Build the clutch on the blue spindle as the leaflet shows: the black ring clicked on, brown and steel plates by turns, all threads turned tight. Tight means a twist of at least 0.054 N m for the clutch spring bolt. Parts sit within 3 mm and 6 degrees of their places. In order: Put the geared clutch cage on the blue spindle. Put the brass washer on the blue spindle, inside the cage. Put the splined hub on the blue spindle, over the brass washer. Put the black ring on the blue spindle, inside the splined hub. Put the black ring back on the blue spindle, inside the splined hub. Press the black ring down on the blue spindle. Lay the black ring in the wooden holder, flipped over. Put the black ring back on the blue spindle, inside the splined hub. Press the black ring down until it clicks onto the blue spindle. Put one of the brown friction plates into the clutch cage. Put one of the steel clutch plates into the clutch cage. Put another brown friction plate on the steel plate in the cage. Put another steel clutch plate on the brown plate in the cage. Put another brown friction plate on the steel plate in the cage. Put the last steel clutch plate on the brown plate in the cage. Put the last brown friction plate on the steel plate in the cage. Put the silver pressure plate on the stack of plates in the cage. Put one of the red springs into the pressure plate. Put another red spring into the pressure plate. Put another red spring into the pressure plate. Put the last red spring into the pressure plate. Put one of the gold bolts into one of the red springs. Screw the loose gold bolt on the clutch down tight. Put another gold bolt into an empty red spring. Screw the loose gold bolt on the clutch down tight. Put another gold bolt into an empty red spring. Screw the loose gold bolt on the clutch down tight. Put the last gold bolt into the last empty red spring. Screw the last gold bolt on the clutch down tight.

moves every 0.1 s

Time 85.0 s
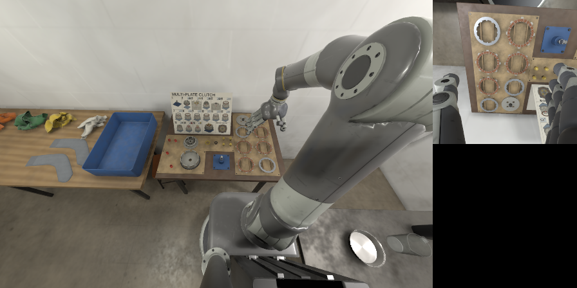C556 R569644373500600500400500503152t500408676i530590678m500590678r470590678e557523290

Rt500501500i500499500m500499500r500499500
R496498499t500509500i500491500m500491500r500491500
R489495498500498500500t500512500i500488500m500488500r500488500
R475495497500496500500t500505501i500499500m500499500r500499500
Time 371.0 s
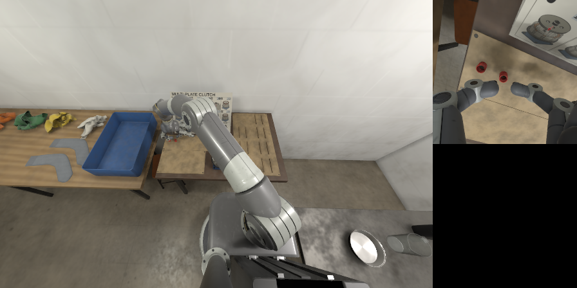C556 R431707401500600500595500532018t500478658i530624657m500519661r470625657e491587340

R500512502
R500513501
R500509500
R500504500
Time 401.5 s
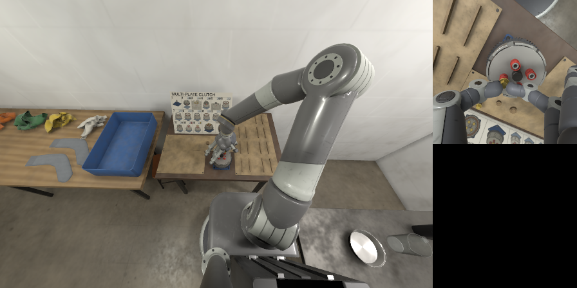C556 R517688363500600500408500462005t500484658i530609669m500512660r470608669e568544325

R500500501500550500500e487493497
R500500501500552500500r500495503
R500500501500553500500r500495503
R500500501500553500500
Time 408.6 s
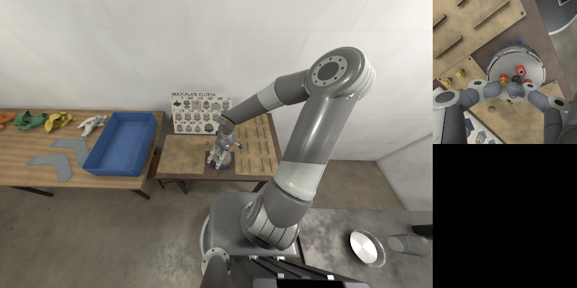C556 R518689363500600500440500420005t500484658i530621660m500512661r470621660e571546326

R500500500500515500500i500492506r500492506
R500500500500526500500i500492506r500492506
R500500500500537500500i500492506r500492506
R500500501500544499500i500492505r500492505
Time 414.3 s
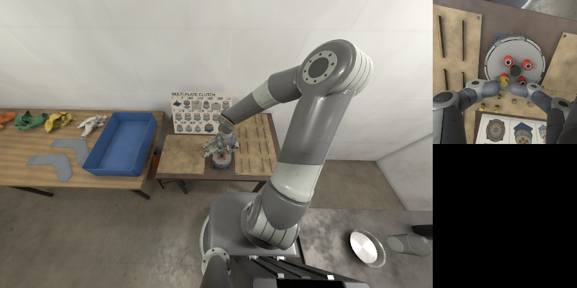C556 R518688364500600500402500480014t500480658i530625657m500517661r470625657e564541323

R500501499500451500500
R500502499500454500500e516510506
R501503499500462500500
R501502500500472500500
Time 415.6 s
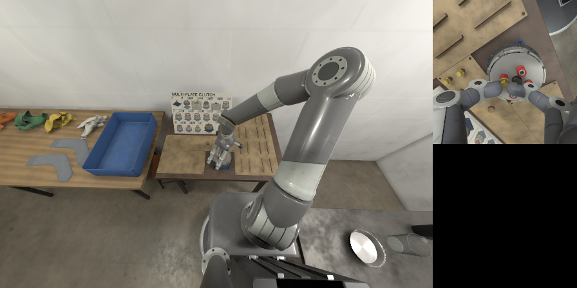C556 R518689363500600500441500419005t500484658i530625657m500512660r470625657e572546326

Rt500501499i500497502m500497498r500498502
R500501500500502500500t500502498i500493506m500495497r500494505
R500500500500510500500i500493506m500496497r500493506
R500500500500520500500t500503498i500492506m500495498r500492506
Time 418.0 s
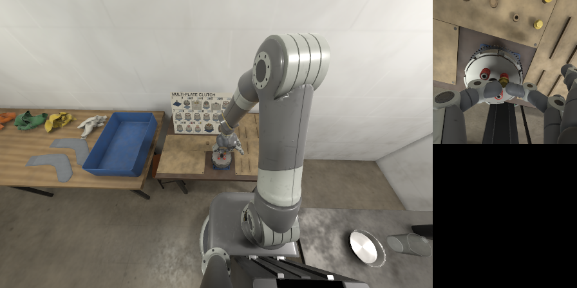C556 R518689364500600500600500509005t500483658i530600674m500511660r470601673e536535317

R500500500500554499500
R500500499500553499500
R500500499500550500500
R500500499500547500500
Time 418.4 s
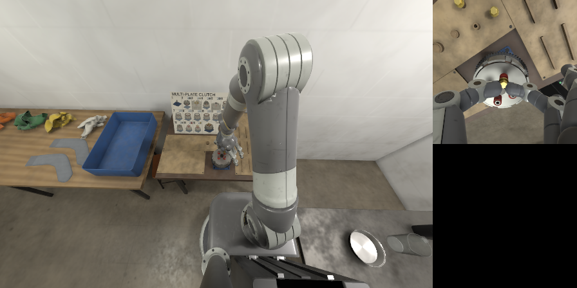C556 R518689363500600500574500433005t500483658i530600674m500511660r470600674e528534315

R500500500500539500500e490501498
R500500500500529500500
R501500500500516500500
hold
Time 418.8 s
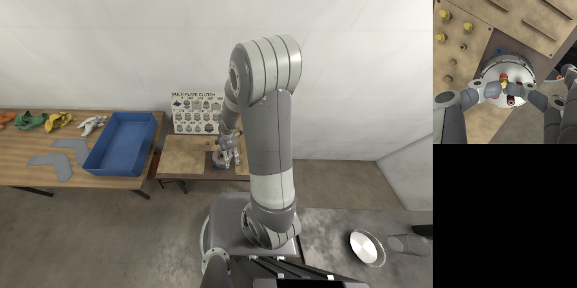C556 R518689363500600500537500407005t500483658i530600674m500511660r470600674e524535314

R500500500500500500500
hold
Rt500503499m500496498
Rt500501499m500498499
R501499500t500499500m500501500
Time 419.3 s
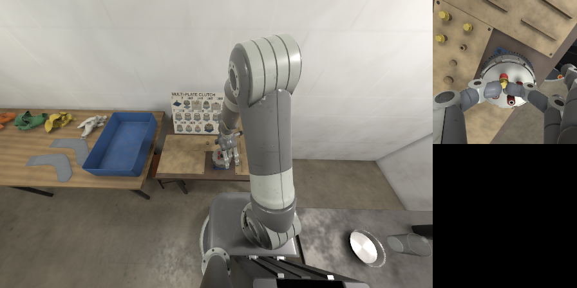C556 R518689363500600500537500407005t500483658i530600674m500511660r470600674e524535314

R501499500500494500500t500498500m500502500
R500498500500486500500t500496500m500504500
R500498500500475500500t500498500i500510494m500505500r500510494
R500498500500463500500i500517490r500515491
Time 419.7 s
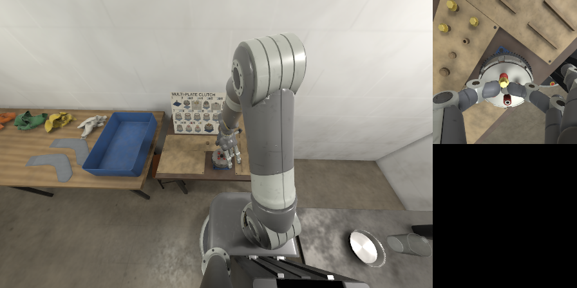C556 R518688363500600500556500417011t500481658i530602673m500515660r470601673e526534314

R501499500500454500500i500519488r500516490
R501500501500448500500i500514490r500513491
R500500501500445500500i500507494r500511492
R500500501500445500500i500504496e520501506
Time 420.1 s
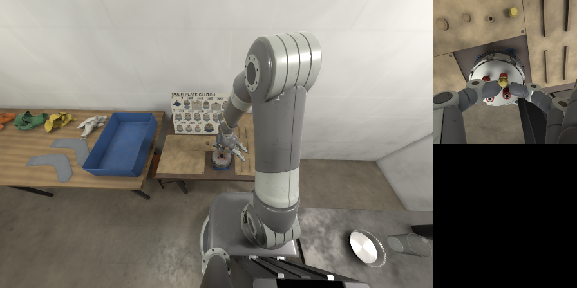C556 R518688364500600500598500481013t500481658i530622660m500517660r470620661e533534315

R500500501500446500500i500503497r500504496
R500500501500446500500i500505496
R500500500500445500500i500503497r500501499
R499500500500446500500i500504497
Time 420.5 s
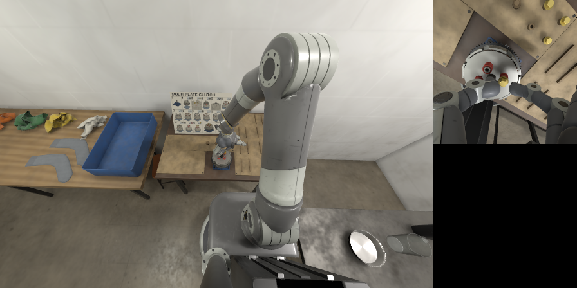C556 R518688364500600500579500561013t500481658i530623658m500517660r470624657e541535317

R500500500500446500500
R500500500499445500500i500501499
R499500500499445500500e521505506
R499500501500446500500i500501499
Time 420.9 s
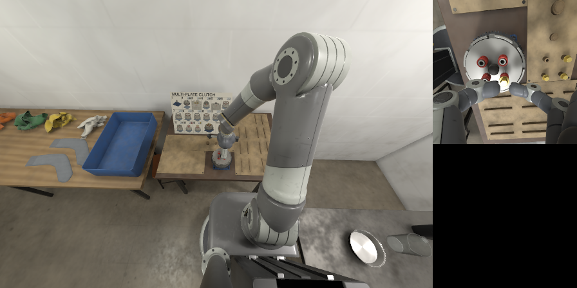C556 R518688364500600500506500600013t500481658i530623659m500517660r470625657e548536320

R500500500500446500500
R499500499500445500500i500503497
R499500499500446500500
R500500499500446500500
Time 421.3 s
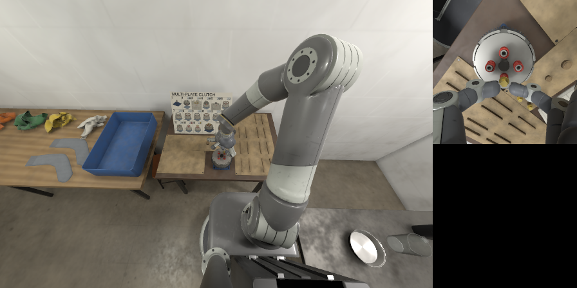C556 R518688364500600500429500571013t500481658i530623659m500517660r470625657e556538321

R500500499499446500500i500503497e521508506
R500500499499445500500
R500500500500446500500
R500500499500448500500
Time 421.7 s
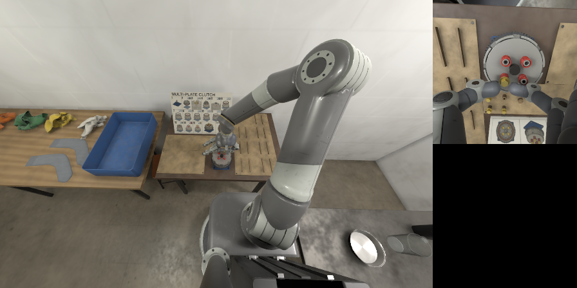C556 R517688364500600500400500494013t500481658i530622659m500517660r470625657e564542323

R500501499500450500500
R500502499500453500500
R500502500500460500500
R500502500500470500500e511507504
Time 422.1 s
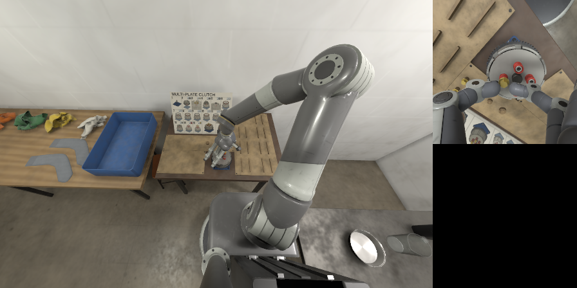C556 R517689363500600500428500430013t500481658i530622659m500517660r470625657e569545325

R501502500500482500500
hold
R500500499
hold
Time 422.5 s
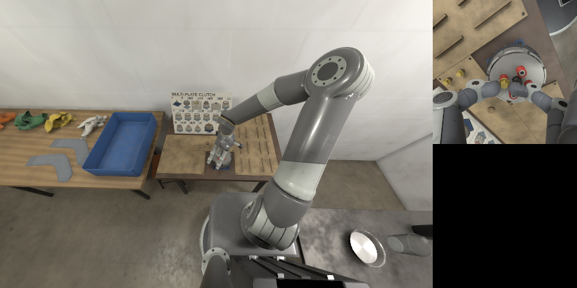C556 R518689363500600500441500419013t500481658i530622659m500517660r470625657e572546326

hold
hold
Rt500505500i500502498m500495500
hold
Rt500505500m500495500
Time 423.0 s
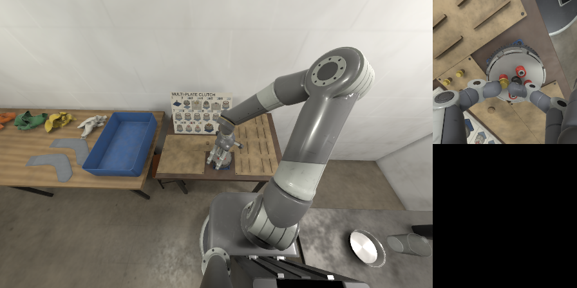C556 R518689363500600500440500420007t500483658i530622660m500514660r470625657e571546326

Rt500499500i500503497m500495500
Rm500498500
Rt500502498i500503497m500497498r500499501
Rt500505497i500499500m500494496r500494505
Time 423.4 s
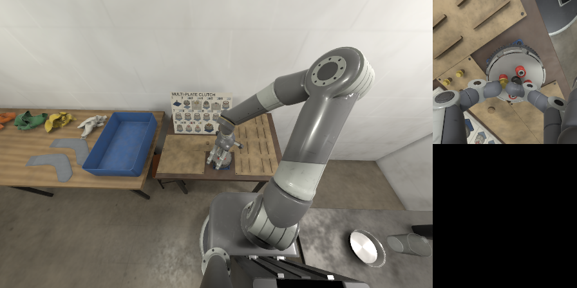C556 R518689363500600500440500420005t500483658i530620661m500511660r470624657e571546326

Rt500507496i500496504m500490494r500493506
R500500500500503500500i500493505r500492506
R500500500500513500500t500508496i500494504m500489494r500492506
R500500500500524500500i500492505r500492506
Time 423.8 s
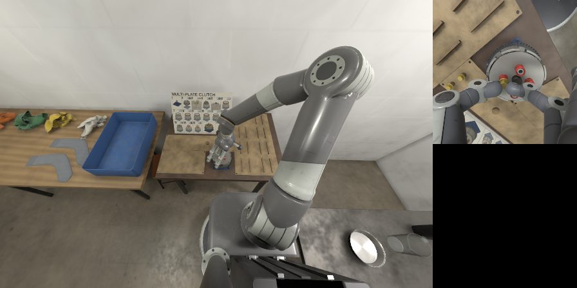C556 R518689363500600500430500429005t500484658i530612667m500511660r470614665e571546326

R499500501500536500500i500492505r500492505
R499500501500545500500t500507496i500492505r500492505
R500500501500549500500i500492505r500492505
R500500501500551500500i500493504r500492505
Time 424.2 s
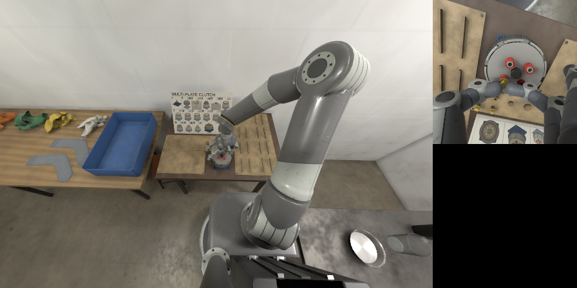C556 R517689363500600500400500491004t500484658i530602673m500512660r470605671e565543325

R500500501500552500500r500492505e487494497
R501500501500553500500
R501500501500554500500
R501500501500554500500i500498501r500499500
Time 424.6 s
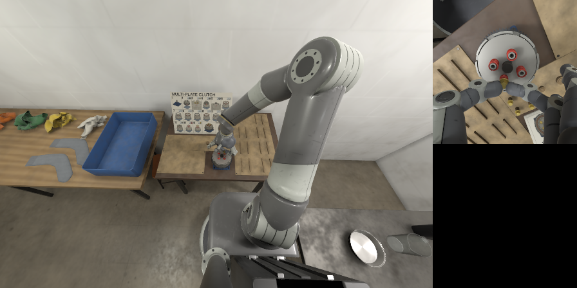C556 R517689364500600500426500567004t500484658i530599675m500512660r470598675e558540323

R502500501500554500500
R502500501500555500500
R502500501500556500500r500498501
R502500500500556500500e485496496
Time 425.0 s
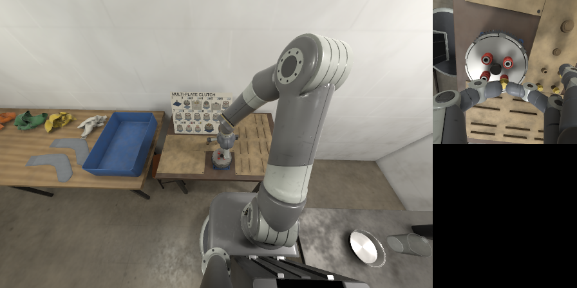C556 R518689364500600500502500600004t500484658i530598675m500512660r470597675e550537321

R502500500500556500500
R502500499500556500500
R502500499500556499500
R502500499500556499500
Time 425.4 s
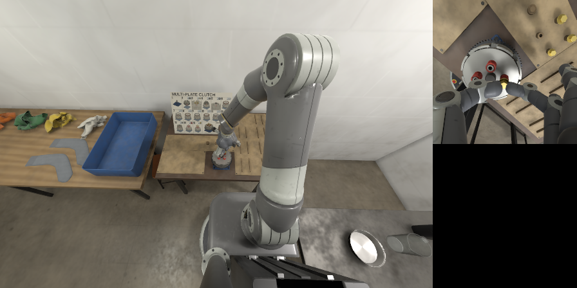C556 R518689364500600500578500563004t500484658i530598675m500511661r470596676e542536319

R502500499500553500500
R502500498500550500500e488499496
R501500498500543500500
R501500498500536500500
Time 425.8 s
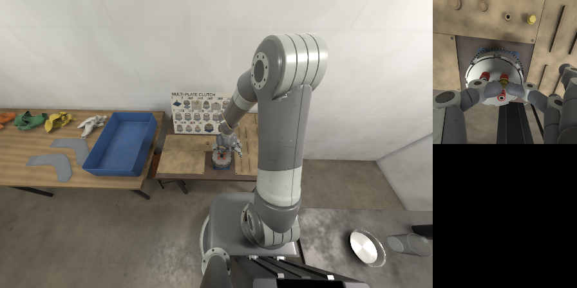C556 R518689364500600500600500496004t500484658i530598675m500511661r470596676e536535317

R501500499500530500500
R501500499500525500500
R500500499500519500500
R500500500500514500500
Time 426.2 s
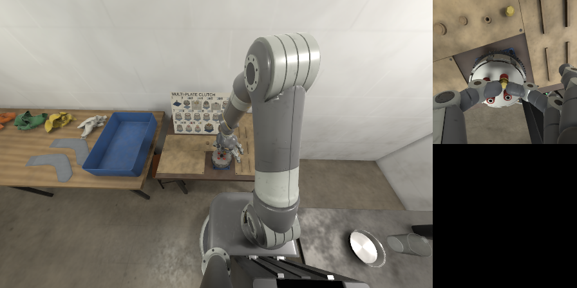C556 R518689363500600500592500462005t500483659i530598675m500512661r470596676e532534316

R500500500500507500500
R500500500500502500500
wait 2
Rt500505497m500493496
Rt500501500m500499500
Rt500499500m500501500
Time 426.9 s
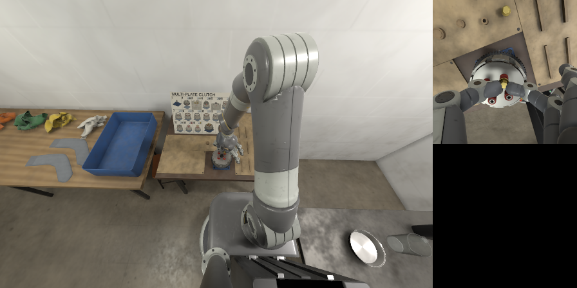C556 R518689363500600500591500458006t500483659i530598675m500512661r470596676e531534316

Rt500497500m500503500
Rt500496500m500504500
Rt500497500i500509495m500505500r500510495
Rt500499499i500516490r500517490
Ri500520487m500502499r500521487
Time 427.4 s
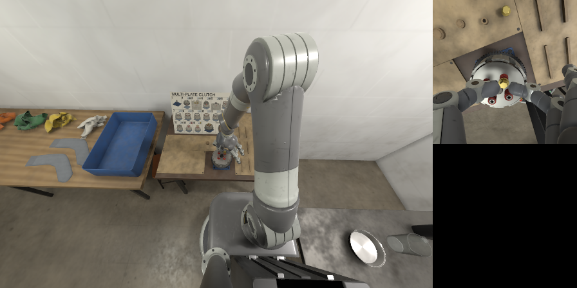C556 R518689363500600500591500458014t500480659i530605671m500517661r470604672e531534316

R500498500t500501499i500515489r500518487
R500493501i500511491r500512491
R500490506500496500500i500507494r500506495
R500492517500489500500i500505496r500505496
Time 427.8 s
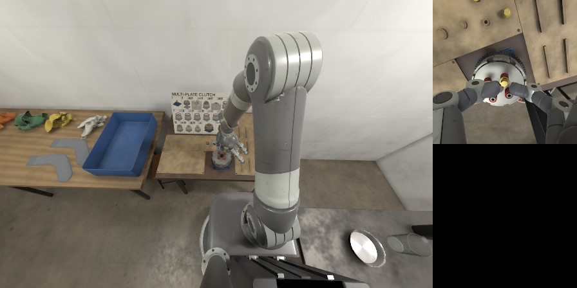C556 R518687365500600501592501460014t500481658i530622659m500517660r470621660e532533314

R501497531499480500500
R501501547499470500500i500501499r500502498
R501507558500462500500r500502498
R501516561501460500500e515533542
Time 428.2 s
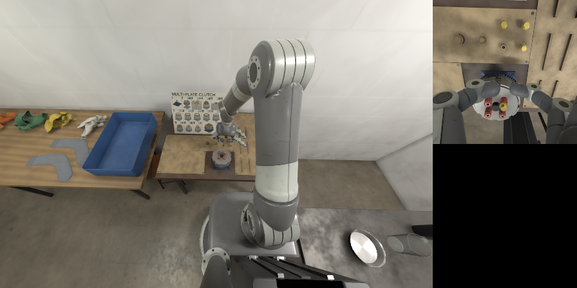C556 R518687384500600499600500503013t500481658i530624657m500517660r470622659e536541325

R501526556501463500500r500503497e515539543
R501534544501472500500
R500534529501482500500
R500524513501491500500r500504496
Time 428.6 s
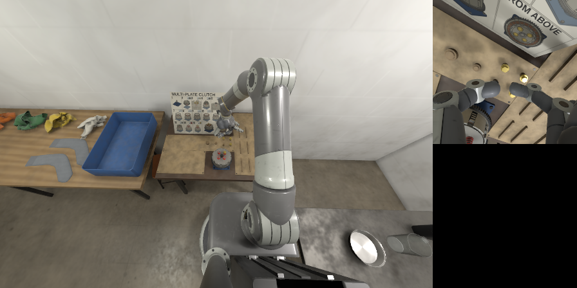C556 R519700403501600499589500545013t500481658i530624657m500517660r470622659e540557341

R499514503501497501500
hold
R500501500
hold
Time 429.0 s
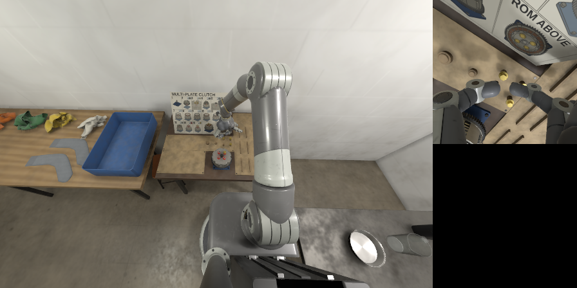C556 R519704405500600500588500548013t500481658i530624657m500517660r470622659e540560343

hold
R500505500
R499510501
R499512501
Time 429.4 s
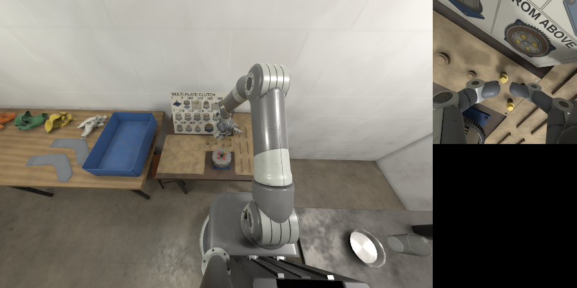C556 R519707405500600500588500548013t500481658i530624657m500517660r470622659e540562344

R500511501
R500508500
R500505500
hold
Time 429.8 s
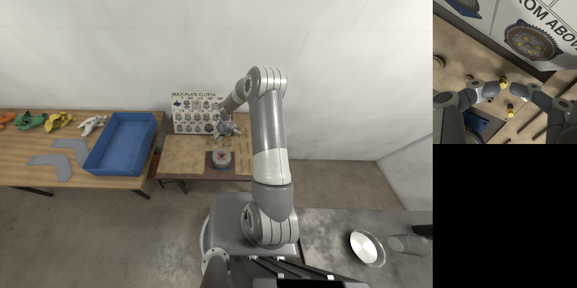C556 R519710405500600500588500548013t500481658i530624657m500517660r470622659e540564346

hold
hold
Rt500505500m500495500r500503498
hold
Rm500495500
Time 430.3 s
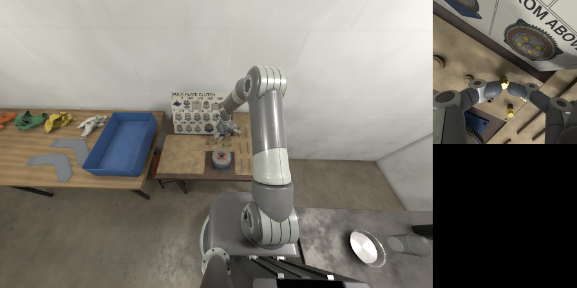C556 R519710405500600500588500548006t500484658i530624657m500513660r470624658e539564346

Rt500504500m500495500
Rt500499500m500495500
Rt500500499i500499501m500498498r500499501
Rt500502497i500494505m500496496r500494505
